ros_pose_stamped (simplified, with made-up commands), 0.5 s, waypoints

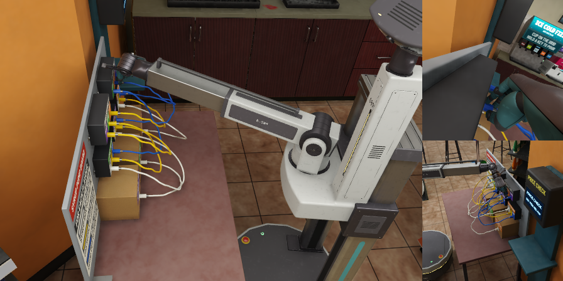R 858 -360 1134, 29 -12 -95, 6 -99 15, 7, tips 11 34 122, 27 55 121, 4 58 123, -8 29 64, -17 31 57. Base. Camera 445 1074 2095, -1 -75 -66, -100 -4 6
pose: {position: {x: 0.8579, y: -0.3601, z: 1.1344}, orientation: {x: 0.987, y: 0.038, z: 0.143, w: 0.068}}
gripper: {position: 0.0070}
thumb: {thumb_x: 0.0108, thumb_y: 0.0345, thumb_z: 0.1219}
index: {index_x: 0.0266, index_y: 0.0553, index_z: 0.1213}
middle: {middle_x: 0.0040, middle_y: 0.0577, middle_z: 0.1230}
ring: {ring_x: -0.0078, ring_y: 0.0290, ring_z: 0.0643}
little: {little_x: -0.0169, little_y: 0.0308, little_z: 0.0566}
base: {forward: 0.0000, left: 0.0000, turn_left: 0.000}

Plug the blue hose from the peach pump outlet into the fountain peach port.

pose: {position: {x: 0.8561, y: -0.3589, z: 1.1333}, orientation: {x: 0.986, y: 0.045, z: 0.145, w: 0.066}}
gripper: {position: 0.0000}
thumb: {thumb_x: 0.0167, thumb_y: 0.0575, thumb_z: 0.1141}
index: {index_x: 0.0214, index_y: 0.0452, index_z: 0.1177}
middle: {middle_x: 0.0051, middle_y: 0.0446, middle_z: 0.1180}
ring: {ring_x: -0.0082, ring_y: 0.0283, ring_z: 0.0636}
little: {little_x: -0.0163, little_y: 0.0303, little_z: 0.0582}
base: {forward: 0.0002, left: 0.0003, turn_left: 0.000}
